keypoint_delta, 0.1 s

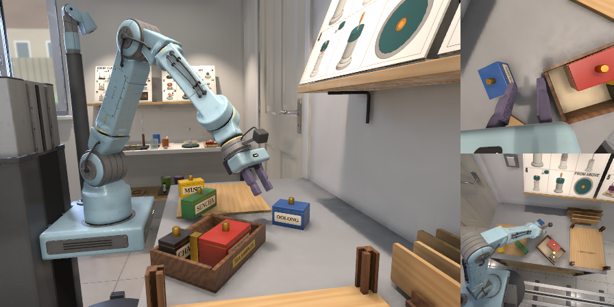R 55 180 606, 43 82 -38, -66 0 -75, 34. Base. Camera 291, 0 16 99, 100 2 0

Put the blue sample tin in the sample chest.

R527501513507500522520500512
